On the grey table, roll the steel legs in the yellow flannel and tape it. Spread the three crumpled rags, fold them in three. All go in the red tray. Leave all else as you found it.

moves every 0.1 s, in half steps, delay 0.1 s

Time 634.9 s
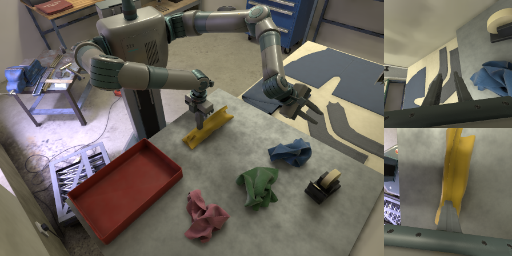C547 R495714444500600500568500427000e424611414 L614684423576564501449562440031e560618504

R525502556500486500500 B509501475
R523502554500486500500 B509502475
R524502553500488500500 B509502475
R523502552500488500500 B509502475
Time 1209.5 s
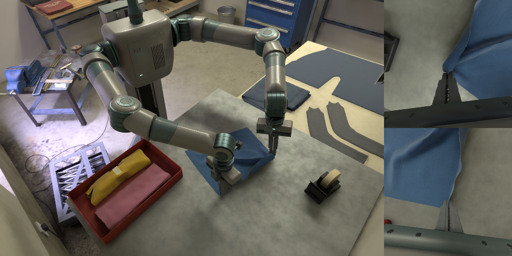C547 R516721366504600497562495421002e434641398 L573719408512599488407515534003e571639501

L499498502
hold
R499498502500502500510 L499498502500500500510
R499498502498502499506 L500498500500502500505
R499498502497502500510 L502498501498504499503
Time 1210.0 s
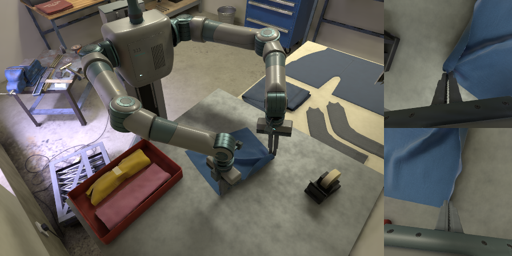C547 R516721366504600497561495421002e434641398 L573719409512599488407515533013e571639501

R499498502 L503498500500504497500
R500498500498500499514 L504498501500506497506
R500496500 L506498499501506498500
R501496496497500497500 L510498498501506498504
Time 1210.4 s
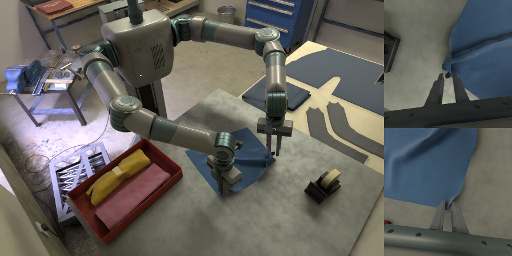C547 R517721366504600495561494421016e434641398 L574720408512598488408516535023e571639501

R502496491497500497500 L513498493500506497500
R506496487495500496500 L519496492
R510494485495500493500 L524494489498506496500
R511490483495500493504 L528488487495504496500
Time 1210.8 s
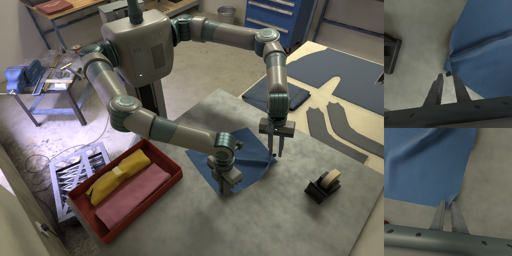C547 R517721364505600494561492421016e434640398 L576720407513598487409517539027e571640501

R510484485495498493500 L527482486
R506476487495496496500 L523472488497500497503
R503468493497492497500 L515464491498496499500
R500462497496490499505 L507458495498494499500
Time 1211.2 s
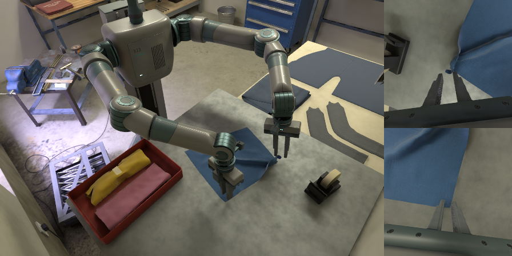C547 R520719361509599491562488422020e434639398 L581717405514598485410519540030e570639500

R497456500496490499500 L498454499498492499500
R494454501497488500500e499472504 L489452507499490502503
R494454501497484500500e502472504 L479452514500488503500
R493458502499478502505e502480504 L470456522499484504503
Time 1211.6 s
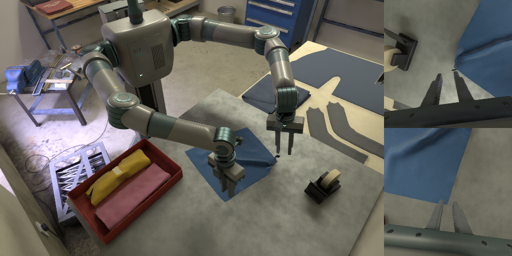C547 R520713361509599490566486426025e433636398 L582711404515598485409519536033e570636500

R496462502496472502500 L460462527501480506500
R494468501497468503504 L452468534501476506500
R497472500497466503500 L443472536502474507500
R498476499497464503503 L435474540501474508504
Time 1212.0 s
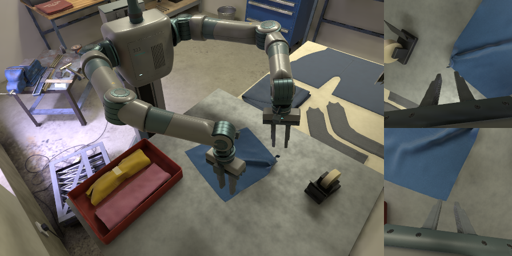C547 R519707361510599489576486436034e432632397 L576704408514598487405517526036e571631503

R500480500496464502500 L427478544501472508500
R502482501495464503500 L422484545501472508500
R502484504496464505500 L418486545502474507500
R503486505498464506505 L413488541502476507504
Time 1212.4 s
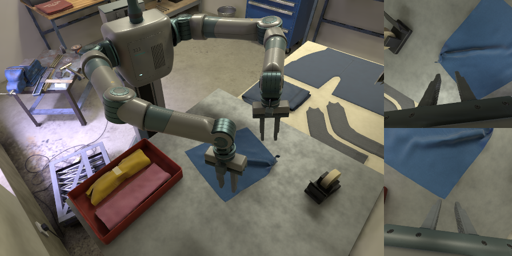C547 R520703360510599490588486454037e432631398 L565701415511599489401513511040e573628507

R505488507499464504500 L410490538504476508500
R505490509499464504500 L407492536504476508500e493488492
R507492511499466504500 L405494532504476508500e488486483
R510494513499466504504 L406496527503476505503
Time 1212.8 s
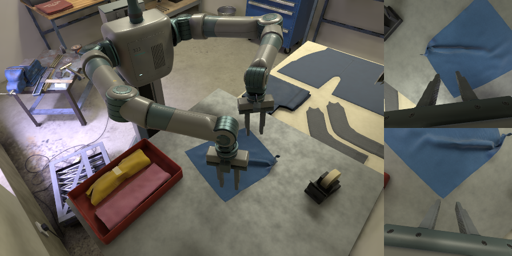C547 R521702361509599491596489473042e435630399 L551699422509599491400509497044e573626508

R510496516499464504500 L406498525503476505500
R512496517499464504500 L408500521503476505500
R511498519501464506500 L412502517502476507500
R512500520501466506503 L416504512502478507500
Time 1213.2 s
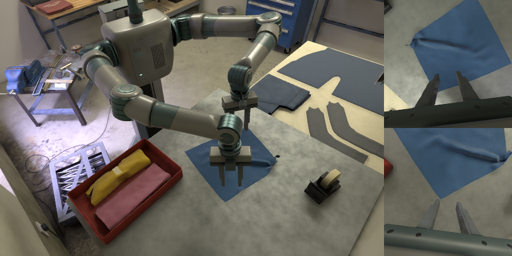C547 R523701363508599492599491493046e438631401 L536699426507600494402506483047e571624505

R514502521501466506500 L421506509502478507500
R514504521499468504500 L425508504503480505503
R514506521502470504500 L430508501503482505500
R512508523502472504500 L436510497502484504500
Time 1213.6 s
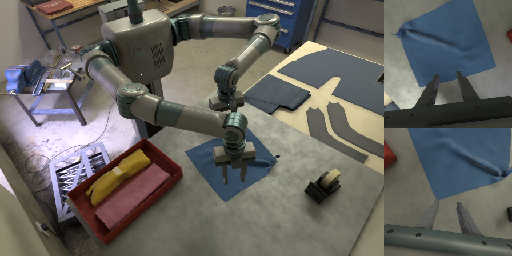C547 R526701366506600494599495513049e442632404 L523700428504600496405503470050e568624500

R512508523502472504500 L443510495502484504500
R513510526502472504500 L448512491503486503500
R511510524502472504500 L450512488503486503500
R511510524502474504503 L453514485503484503500
